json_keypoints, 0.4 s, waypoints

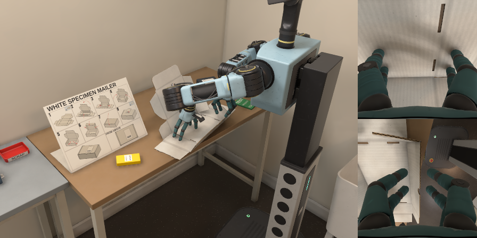R 309 -17 107, 0 -1 -100, -100 -6 0, 32, tips 19 -24 131, 19 24 131, -19 24 131, -19 -25 131. L 432 128 17, 13 0 -99, -1 100 0, 112, tips 19 66 131, 19 -66 132, -19 -66 131, -19 66 131. Base. Camera -428 1284 991, 52 -67 -53, -78 -62 1
{"right": {"points": [308.9, -16.6, 226.6, 335.4, -15.7, 106.7, 283.5, -18.9, 106.5], "thumb": [18.6, -24.0, 131.5], "index": [18.6, 24.2, 131.2], "middle": [-18.6, 24.5, 131.2], "ring": [-18.6, -24.9, 131.3]}, "left": {"points": [416.1, 128.5, 135.9, 430.8, 194.1, 16.7, 432.6, 62.4, 17.2], "thumb": [18.8, 65.6, 130.8], "index": [18.6, -65.7, 131.5], "middle": [-18.6, -66.0, 131.1], "ring": [-18.6, 66.1, 131.0]}, "base": [0.0, 0.0, 0.000]}

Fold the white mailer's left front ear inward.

{"right": {"points": [307.0, -15.4, 184.1, 322.8, -15.2, 64.2, 291.9, -17.1, 64.1], "thumb": [18.6, -11.4, 128.5], "index": [18.6, 8.6, 127.2], "middle": [-18.6, 8.8, 127.2], "ring": [-18.6, -9.2, 127.3]}, "left": {"points": [414.2, 129.8, 127.4, 429.8, 190.0, 8.4, 431.2, 69.5, 8.6], "thumb": [18.8, 57.7, 134.8], "index": [18.6, -49.9, 135.8], "middle": [-18.6, -66.1, 131.0]}, "base": [0.1, 0.2, 0.000]}
